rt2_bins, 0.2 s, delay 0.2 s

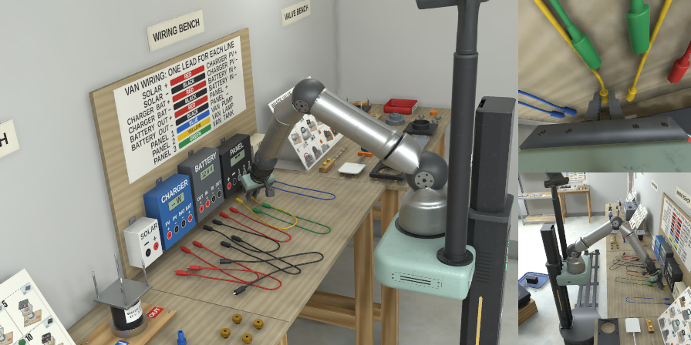R 687 -181 16, 48 -32 -82, 56 83 0, 13. Base. Camera -273 1567 951, 43 -81 -39, -90 -44 -8

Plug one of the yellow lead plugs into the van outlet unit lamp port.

0 121 130 142 128 128 133 254 128 128 128
